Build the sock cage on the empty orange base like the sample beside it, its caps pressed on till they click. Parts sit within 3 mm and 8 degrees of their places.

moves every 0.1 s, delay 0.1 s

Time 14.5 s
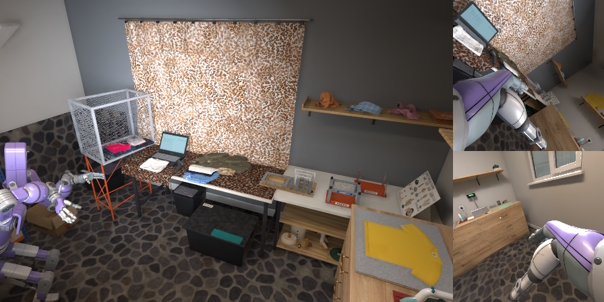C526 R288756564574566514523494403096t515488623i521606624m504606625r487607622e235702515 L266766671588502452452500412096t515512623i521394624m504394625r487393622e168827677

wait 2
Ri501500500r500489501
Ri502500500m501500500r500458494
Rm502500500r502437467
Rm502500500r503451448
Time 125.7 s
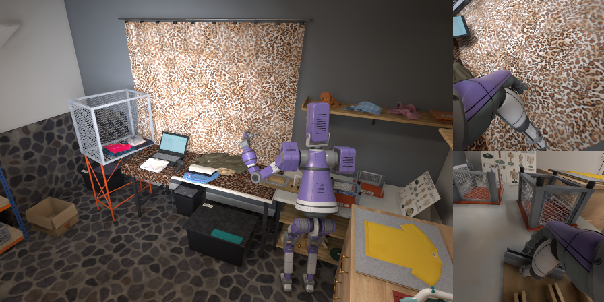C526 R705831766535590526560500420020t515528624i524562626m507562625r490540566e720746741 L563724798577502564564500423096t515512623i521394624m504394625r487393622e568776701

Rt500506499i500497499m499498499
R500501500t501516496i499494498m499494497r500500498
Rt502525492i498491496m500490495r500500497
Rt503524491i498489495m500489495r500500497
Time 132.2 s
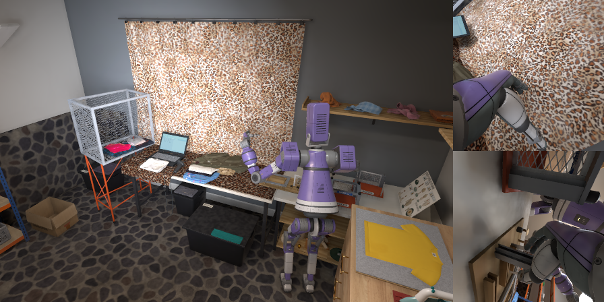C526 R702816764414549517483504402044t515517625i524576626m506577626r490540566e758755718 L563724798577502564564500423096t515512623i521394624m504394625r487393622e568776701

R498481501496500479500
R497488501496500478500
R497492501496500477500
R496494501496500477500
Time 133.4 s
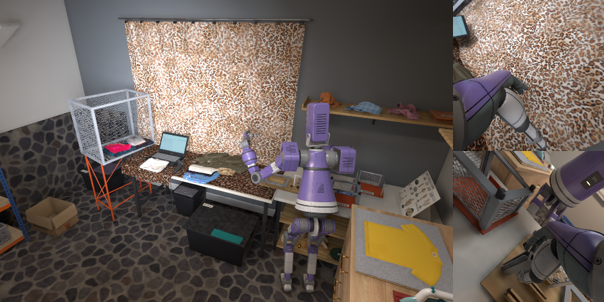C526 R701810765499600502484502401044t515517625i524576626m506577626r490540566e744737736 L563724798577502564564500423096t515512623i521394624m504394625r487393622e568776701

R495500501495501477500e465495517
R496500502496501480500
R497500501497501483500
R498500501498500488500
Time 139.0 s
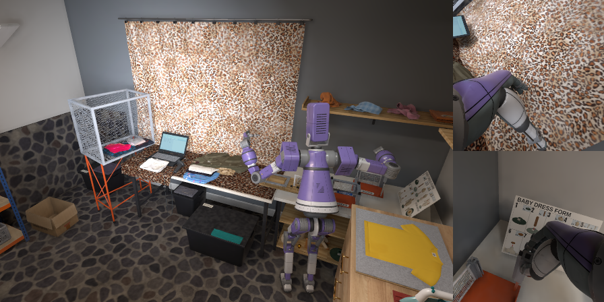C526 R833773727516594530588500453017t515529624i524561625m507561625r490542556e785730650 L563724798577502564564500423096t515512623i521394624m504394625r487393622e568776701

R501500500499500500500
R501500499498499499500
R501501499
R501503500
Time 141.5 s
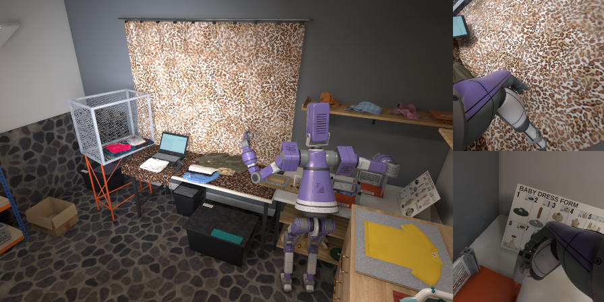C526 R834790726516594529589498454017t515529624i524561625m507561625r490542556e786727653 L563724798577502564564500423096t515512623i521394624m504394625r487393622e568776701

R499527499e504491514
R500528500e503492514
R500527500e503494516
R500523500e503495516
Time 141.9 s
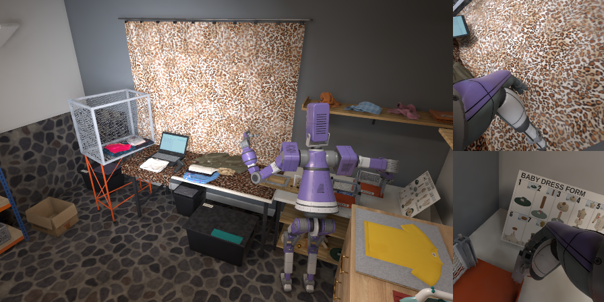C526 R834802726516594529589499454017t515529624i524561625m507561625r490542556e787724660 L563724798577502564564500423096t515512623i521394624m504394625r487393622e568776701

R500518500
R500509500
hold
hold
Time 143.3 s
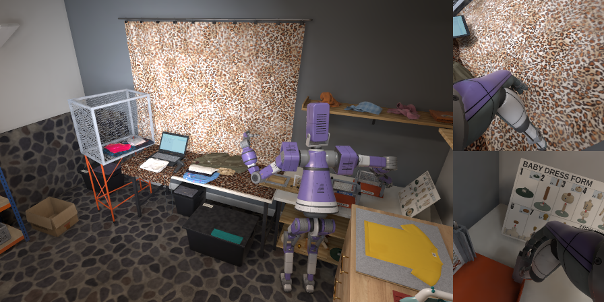C526 R834809726516594529589499454030t515523624i524569625m506569626r490541560e787723663 L563724798577502564564500423096t515512623i521394624m504394625r487393622e568776701

Rr500499504
Rr500500503
hold
hold
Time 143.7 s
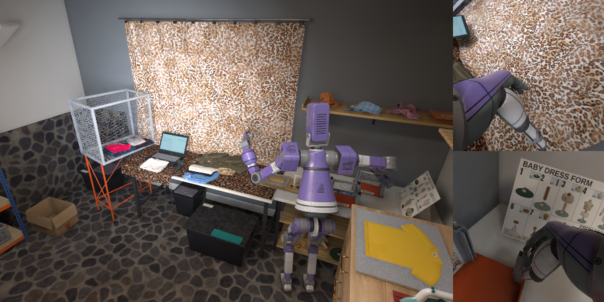C526 R834809726516594529589499454031t515524624i524570625m506569626r490540566e787723663 L563724798577502564564500423096t515512623i521394624m504394625r487393622e568776701

R500498500
R500491500
R500482500
R499475500
R498471500
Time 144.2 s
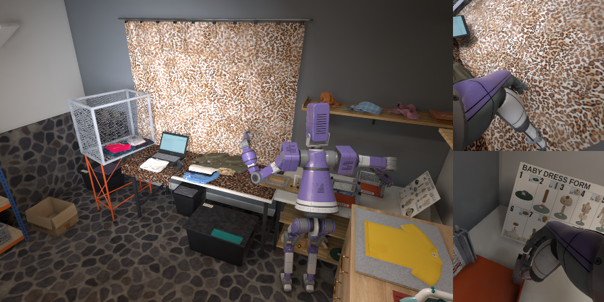C526 R834803726516594529589499454031t515524624i524570625m506569626r490540566e787723659 L563724798577502564564500423096t515512623i521394624m504394625r487393622e568776701

R492466502
R483462504
R467464507
R453471509e500501497
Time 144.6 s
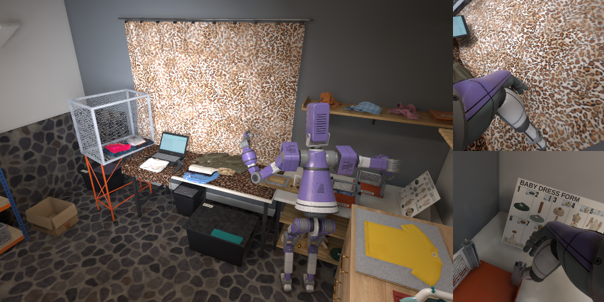C526 R828788727517594529589499454031t515524624i524570625m506570626r490540566e786722653 L563724798577502564564500423096t515512623i521394624m504394625r487393622e568776701

R445480512499499500500e501502506
R441488514498498501500e503500516
R442494520495493503500e504498527
R445499526491488504500
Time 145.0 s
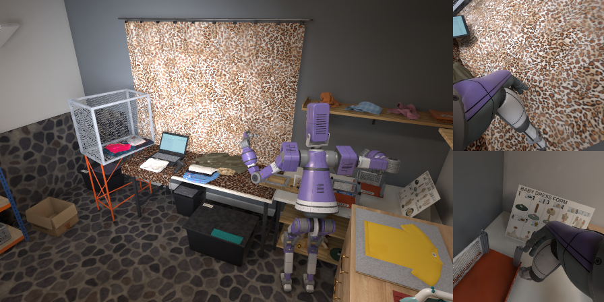C526 R804780732515595528590498456031t515524624i524570625m506570626r490540566e787722659 L563724798577502564564500423096t515512623i521394624m504394625r487393622e568776701

R446502531488483505500
R448504533486480505500
R448506533484477504500
R447507533484475503500
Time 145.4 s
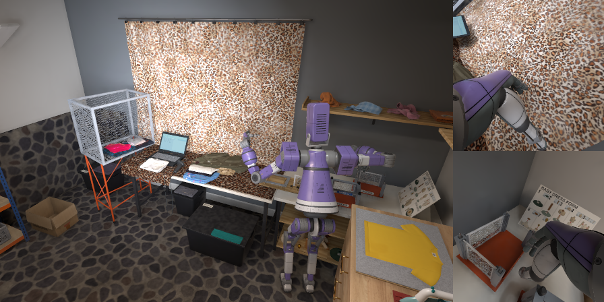C526 R780781745504599511598498483031t515524624i524570625m506570626r490540566e786720682 L563724798577502564564500423096t515512623i521394624m504394625r487393622e568776701

R447507530486475501500e488495552
R445508526488474500500e483496551
R442508520491473499500e481497546
R441508515494473499500e480498541
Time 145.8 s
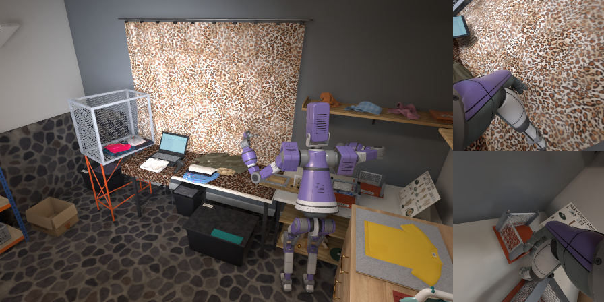C526 R756784756503600492598499522031t515524624i524570625m506570626r490540566e779719704 L563724798577502564564500423096t515512623i521394624m504394625r487393622e568776701

R441507509497474500500
R439506504500475501500
R440506500502477502500
R439507497503478503500
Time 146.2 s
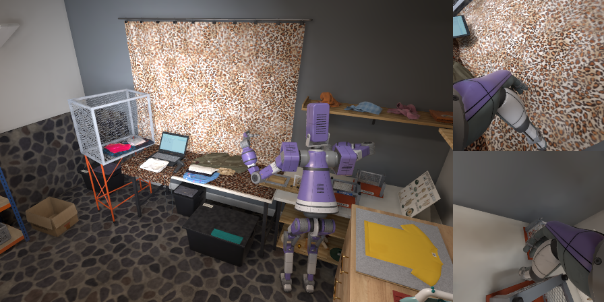C526 R730787759508599491582499558031t515524624i524570625m506570626r490540566e769720719 L563724798577502564564500423096t515512623i521394624m504394625r487393622e568777701

R441507495503480504500
R440507494503481505500
R441506494504483506500
R442507494504484506500e465506525
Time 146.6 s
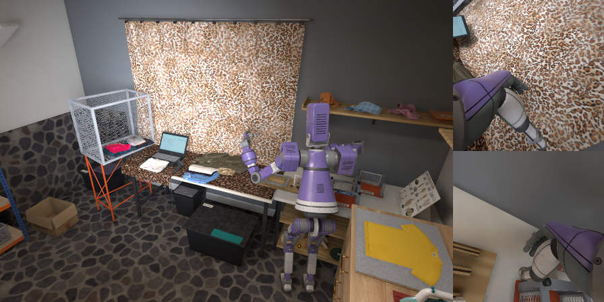C526 R703790757504600497561500579031t515524624i524570625m506570626r490540566e756724731 L563724798577502564564500423096t515512623i521394624m504394625r487393622e568777701

R444508495503486505500e463508523
R448510496502488505500e465512519
R464512498501492504500
R478512499501495503500
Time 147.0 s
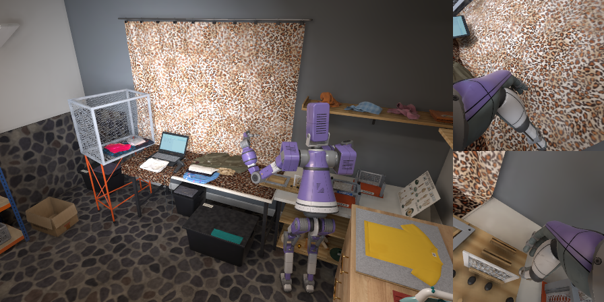C526 R679794755497600501544500590031t515524624i524570625m506570626r490540566e741728739 L563724798577502564564500423096t515512623i521394624m504394625r487393622e568776701

R491507500
hold
hold
R501500500500499500500
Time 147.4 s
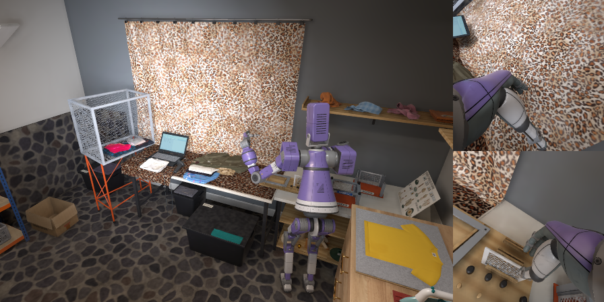C526 R676797755495600502541500591031t515524624i524570625m506570626r490540566e740730740 L563724798577502564564500423096t515512623i521394624m504394625r487393622e568776701

hold
R496502501t500504500i500496500m500496499
R490505504
R488512505t500502500i499499500m500498500
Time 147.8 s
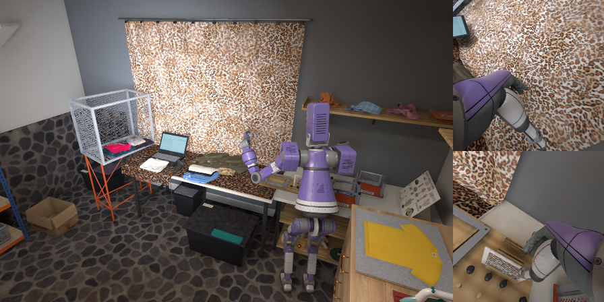C526 R674797755495600502540500591027t515526624i524567625m506567625r490540566e738730741 L563724798577502564564500423096t515512623i521394624m504394625r487393622e568776701

R491519504501500500500t501507498i499497499m500496499r500500499
R495523502t500501500i500499500m500499500r499500500
R499521501t501507499i500496499m500497499r500500499
R500514500t501512497i499493499m500495498r500500497
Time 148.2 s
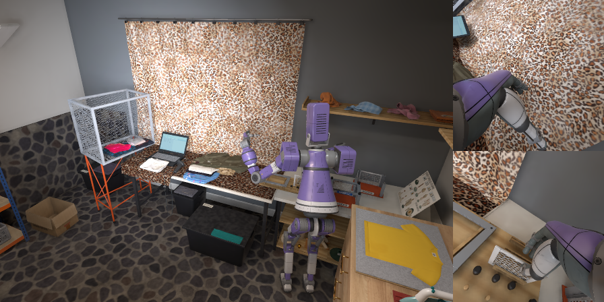C526 R671806757495600502540500591020t515530623i524565625m506564625r490540565e734736741 L563724798577502564564500423096t515512623i521394624m504394625r487393622e568776701

R500506500t500499500i500501500m500500501r500500501
Rt499493502m500503502
R500500500i501504501r500500502
Rm500502500
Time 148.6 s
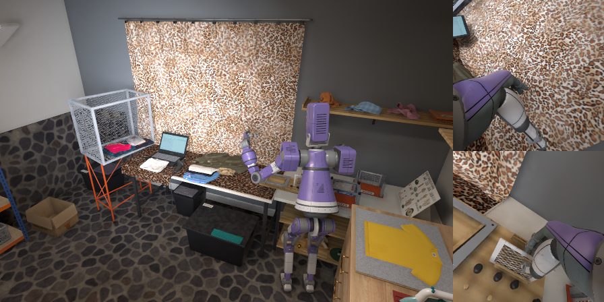C526 R671808757495600503540500591019t515530624i524565625m506564625r490540566e734737741 L563724798577502564564500423096t515512623i521394624m504394625r487393622e568776701

Rt500505500i500497500m500494499
Ri500496500m500494500
Rt500506500i500496500
Rt500504500i500496500m500495500
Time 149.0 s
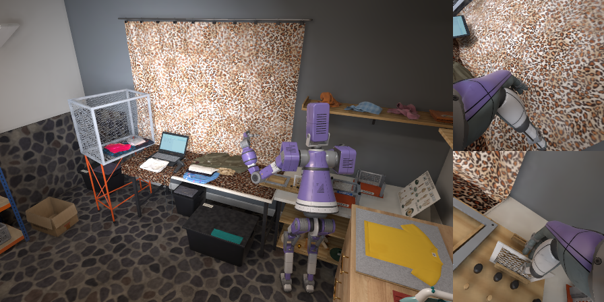C526 R671808757495600503540500591012t515533624i524562625m506560625r490540566e734737741 L563724798577502564564500423096t515512623i521394624m504394625r487393622e568776701

Rt500504500i500496500m500495500
Rt500504500i500496500m500495500
Rt500504500i500495500m500495500
Ri500495500m500499500
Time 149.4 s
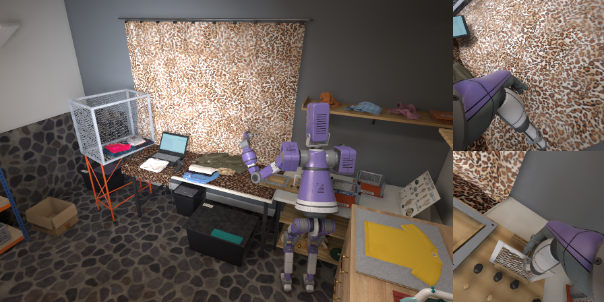C526 R671808757495600503540500591003t515537625i524557625m507555626r490540566e734737741 L563724798577502564564500423096t515512623i521394624m504394625r487393622e568776701

Rt500499500i500495500
Rt500503499i499500500m500497499
Rt501508498i499499499m499495498r500500499
Rt501513496i499497498m499494497r500500497
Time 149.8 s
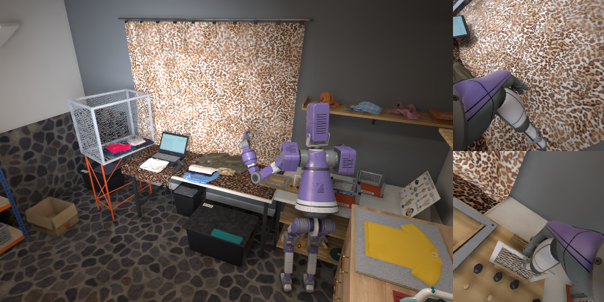C526 R671808757495600503540500591001t515537625i524554626m507554626r490540566e734736741 L563724798577502564564500423096t515512623i521394624m504394625r487393622e568776701

Rt501513496i499495498m499493497
Rr500500497
Rr500500497
R500498500
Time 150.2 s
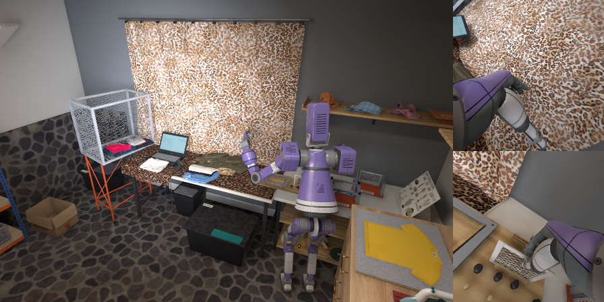C526 R671808757495600503540499591000t515539625i523554625m506553626r490540562e734737741 L563724798577502564564500423096t515512623i521394624m504394625r487393622e568776701

R500494500r500500497
R500487500
R500482500m500492496r500501497
R500478500
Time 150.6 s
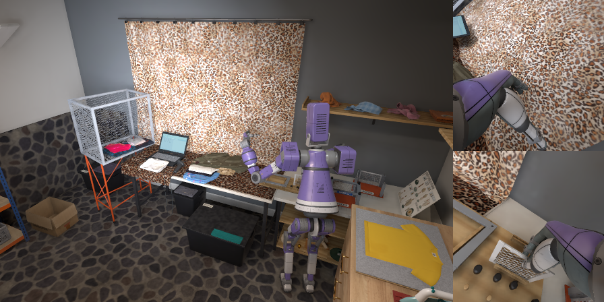C526 R671804757495600503540500591000t515539625i523554625m506553626r490540559e735734741 L563724798577502564564500423096t515512623i521394624m504394625r487393622e568776701

R503470500500503500500
R508461500500507500500r500501498e502468503
R518457498500511499500e505452502
R531456497500515499500e513442495
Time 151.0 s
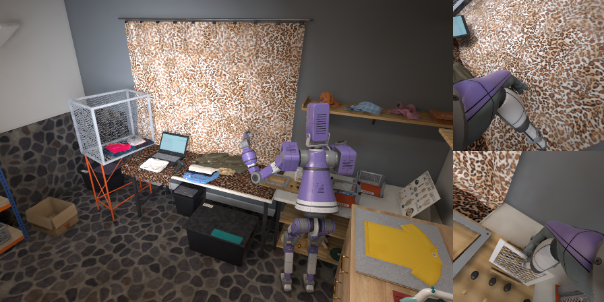C526 R674790757495600503547499588000t515539625i523554625m507553626r490542556e737720742 L563724798577502564564500423096t515512623i521394624m504394625r487393622e568776701

R543460497500518499500e524448486
R551468496500520499500e533458478
R556475495500522499500e536470473 Le502498498
R558481495500523499500e535477470
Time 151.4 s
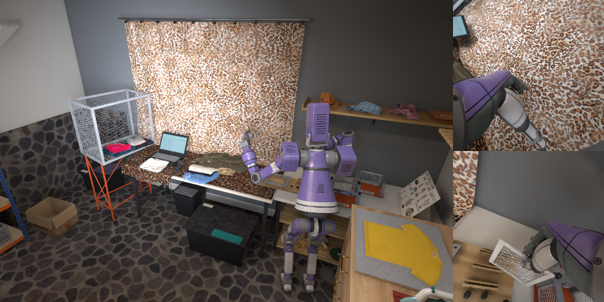C526 R693774755497600505569498572000t515539625i523554625m507553626r490542556e750702733 L563723798577502564564500423096t515512623i521394624m504394625r487393622e568776701

R559486495499524499500e538486467
R559488495500525499500e536495466
R561491496500526499500
R561494496500526498500
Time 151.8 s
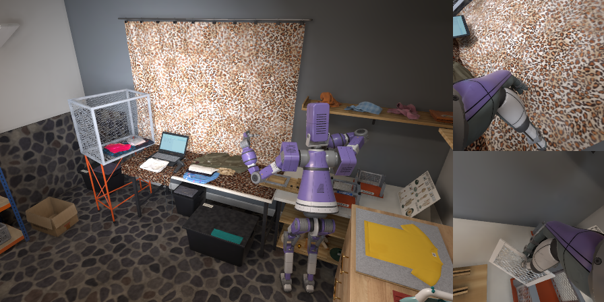C526 R719768753499600506590498543000t515539625i523554625m507553626r490542556e766699718 L563724798577502564564500423096t515512623i521394624m504394625r487393622e568776701

R561495495500525498500
R562496495500525498500
R561498496500525499500e521510466
R562499496500524499500
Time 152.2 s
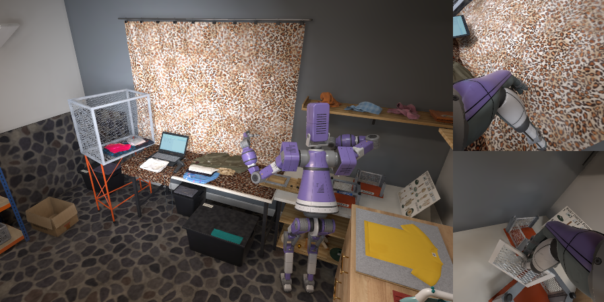C526 R746766752503600505600497506000t515539625i523554625m507553626r490542556e778704702 L563724798577502564564500423096t515512623i521394624m504394625r487393622e568776701

R560499496500522498500
R562500495499522498500
R562500496500520498500
R561500496500518498500
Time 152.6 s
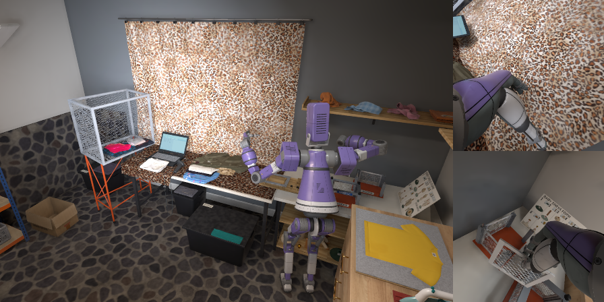C526 R772766750505600503596496473000t515539625i523554625m507553626r490542556e784710691 L563724798577502564564500423096t515512623i521394624m504394625r487393622e568776701

R562500496500515498500
R562500496500511499500
R562500496500506499500t499512496r500501500
R561500496
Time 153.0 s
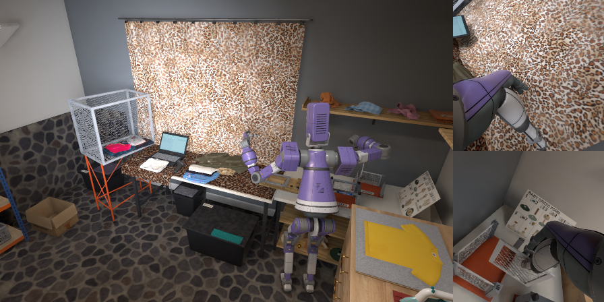C526 R799766748506600501589496454000t515539625i523554625m507553626r490542556e786713684 L563724798577502564564500423096t515512623i521394624m504394625r487393622e568776701

R562499496
R563499496
R560501496
R558503497
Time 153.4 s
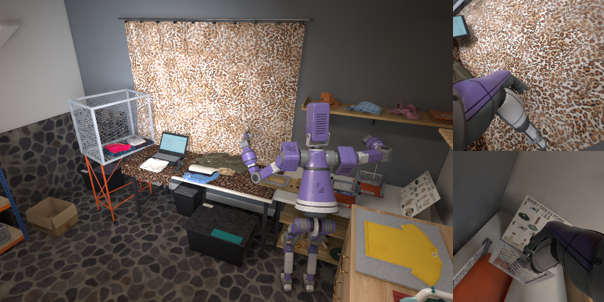C526 R826766746506600501588495453000t515539625i523554625m507553626r490543556e786715683 L563724798577502564564500423096t515512623i521394624m504394625r487393622e568776701

R546507498501500498500
R529513499
R513517501
R505518502500499499500
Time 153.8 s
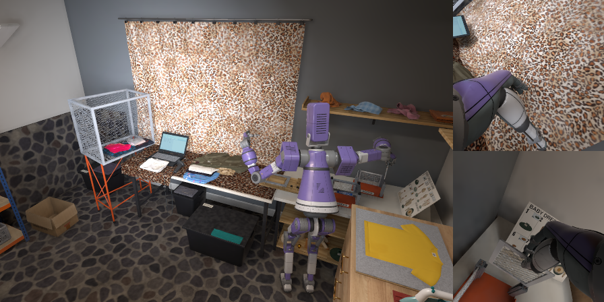C526 R843770744506600502588495452000t515539625i523554625m507553626r490543556e785715687 L563724798577502564564500423096t515512623i521394624m504394625r487393622e568776701

R501513501
R499506501
hold
hold
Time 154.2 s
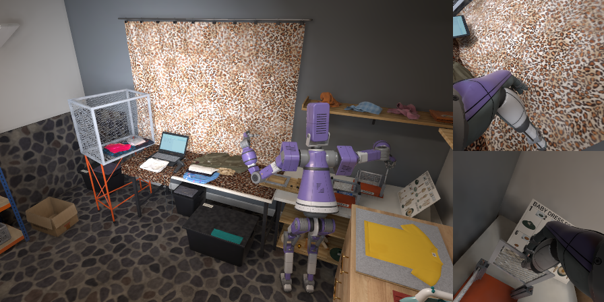C526 R843775745507600502588495453000t515539625i523554625m507553626r490543556e785716688 L563724798577502564564500423096t515512623i521394624m504394625r487393622e568776701

R500500500
R500502500500498500500
R499504499501495501500
R499504499501494502500
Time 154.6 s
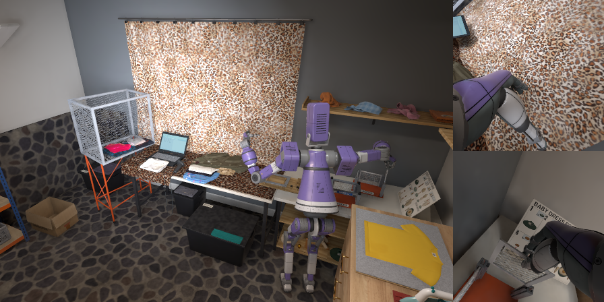C526 R843776745506600502590495456000t515539625i523554625m507553626r490543556e785716686 L563724798577502564564500423096t515512623i521394624m504394625r487393622e568776701

hold
hold
hold
R500501500t500512496i500496499
